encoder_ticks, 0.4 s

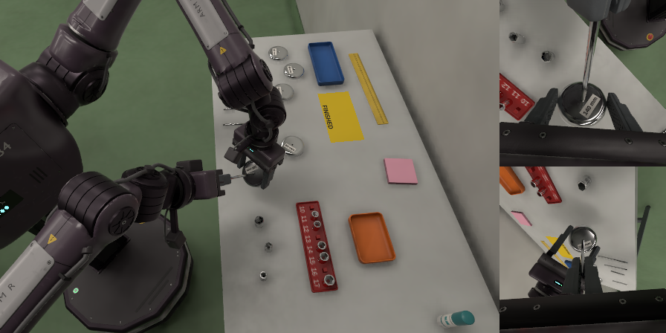R joints 94 3 -80 96 -56 -6 59, 404 258 1042, 12 69 -71, -81 -35 -48, 5. L joints -18 135 3 115 -46 37 -143, 419 346 955, -3 -16 -99, -98 17 0, 69. Torso joints 674. Camera 632 39 1623, -30 41 -86, 82 58 -1
3112,2086,1135,3143,1413,1981,2724,5,1841,3582,2083,3354,1524,2466,425,69,674

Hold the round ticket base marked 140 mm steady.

3045,2068,1214,3129,1336,1932,3225,0,1851,3582,2082,3356,1519,2470,420,59,670
